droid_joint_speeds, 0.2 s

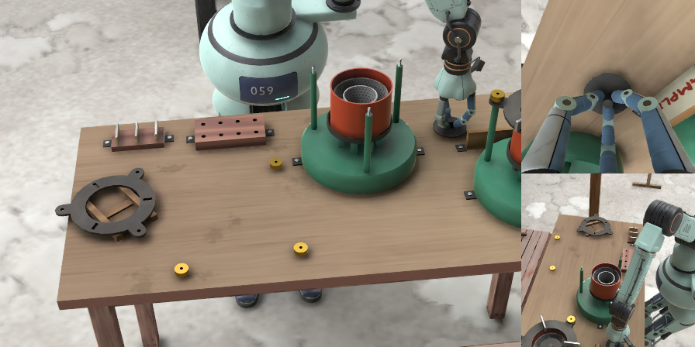R joints -55 42 104 -13 31 56, 262 412 26, 0 -1 -100, 99 16 0, 13, tips 0 -15 147, 13 7 147, -12 7 147. Torso joints 278. Base. Camera 1838 -93 1289, -75 2 -66, 8 100 -5

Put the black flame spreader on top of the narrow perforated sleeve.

[0.00, -0.04, 0.01, 0.01, 0.03, -0.01, 1.00, 0.000, 0.023, -0.012, -0.033, -0.019, -0.017, 0.030, -0.019, -0.019, 0.000, 0.000, 0.000, 0.00]
